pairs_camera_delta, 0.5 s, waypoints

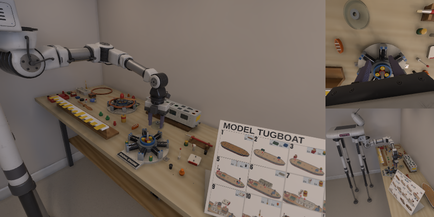R -35 79 791, -8 91 41, 92 22 -31, 50. Base. Camera 501, 8 -91 -41

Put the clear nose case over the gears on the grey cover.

position x=+0 y=+0 z=+0 rotation rx=+0.0 ry=+0.1 rz=+0.1 | base forward=+29 left=+20 turn_left=+0.0
